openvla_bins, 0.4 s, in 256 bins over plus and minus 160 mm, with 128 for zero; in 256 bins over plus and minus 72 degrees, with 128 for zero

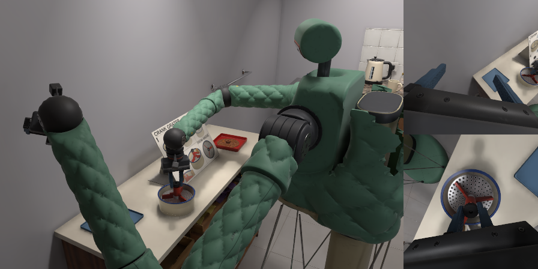R -107 208 1351, 0 92 39, -95 12 -28, 30. L -400 -1 867, -47 19 86, 88 19 44, 110. Camera 834, 0 -92 -39

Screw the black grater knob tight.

128 128 128 129 204 161 47 128 128 128 128 128 128 255
